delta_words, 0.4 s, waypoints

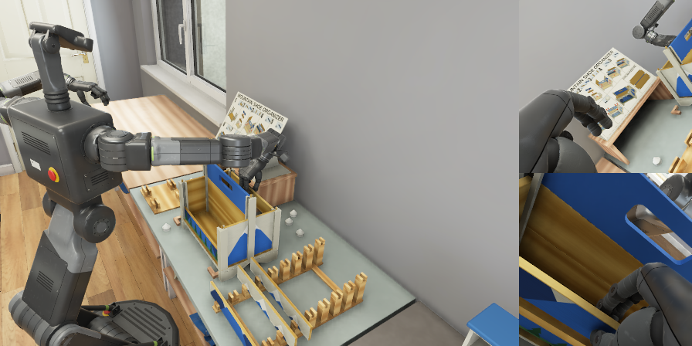R -5 744 1168, 0 100 -2, -84 -1 -55, 4, tips 15 36 124, 23 55 125, 6 55 125, -9 40 60, -19 36 57. L -674 536 1501, 50 87 -3, -87 50 7, 60, tips 15 -9 124, 24 -84 125, 6 -84 125, -10 -40 66, -21 -39 60. Base. Camera 1719, 2 49 87, 100 -4 0

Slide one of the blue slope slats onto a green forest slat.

R down 45 tipaway 0 close 4t502519493i498489496m499490495r500500499l501500500 L near 1 close 1t500499500i500500500m500500500r500500500l500501499 B500500500
